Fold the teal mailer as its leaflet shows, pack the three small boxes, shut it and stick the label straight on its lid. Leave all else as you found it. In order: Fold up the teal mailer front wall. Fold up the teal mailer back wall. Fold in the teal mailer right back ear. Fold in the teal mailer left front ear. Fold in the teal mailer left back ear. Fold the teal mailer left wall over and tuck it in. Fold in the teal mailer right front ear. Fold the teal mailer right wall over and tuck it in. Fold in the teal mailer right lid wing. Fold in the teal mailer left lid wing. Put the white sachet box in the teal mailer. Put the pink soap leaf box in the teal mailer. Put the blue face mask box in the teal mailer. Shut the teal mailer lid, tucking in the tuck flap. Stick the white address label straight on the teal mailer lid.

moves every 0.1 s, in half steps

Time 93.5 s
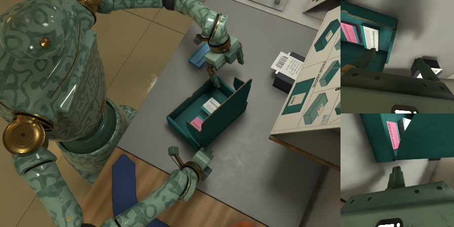C567 R508776330540565564550426545000e424728256 L527761393525593474571500570110e480740461

L484518590498496496500e457516581
L453524584498496496500e446518589
L435526580498496498500e436514594
L430528578498496498500e430506593
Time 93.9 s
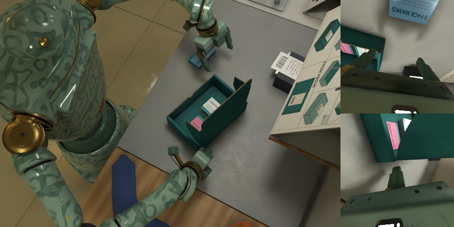C567 R508776330540565564550426545000e424728257 L517766411528592473569500572110e469744479

L430528578498496498500e422496591
L430530576498496498500e414484590
L437526568e419474580
L448520556498498500500e431466564
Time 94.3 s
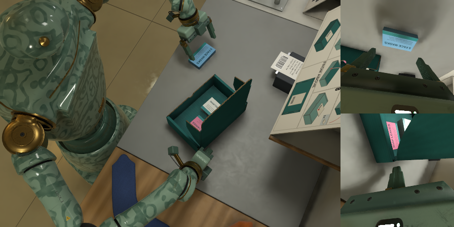C567 R507776330540565564550426545000e424728257 L504772426530591473568499574110e451741498

L468512536
hold
hold
hold
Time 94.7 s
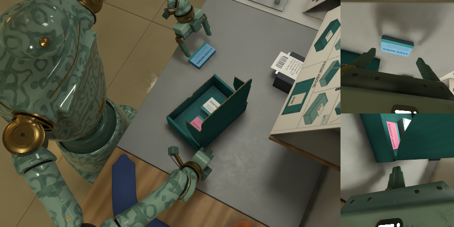C567 R508776330540565564550426545000e424728256 L501773429530591472567500574110e446737503

L499516494
L501534490
L502546486
L504548485500502500500
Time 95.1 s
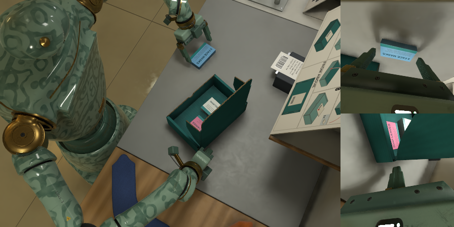C567 R508776330540566564550426545000e424728256 L502780427530591472567500574110e446742502

L507540489
L507530493
L504516496
L500504498
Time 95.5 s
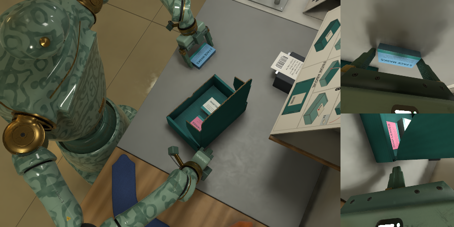C567 R508776330540565564550426545000e424728256 L503786425530591472568500574110e445746499

hold
L498500500500500500493
hold
L500498500500500500493
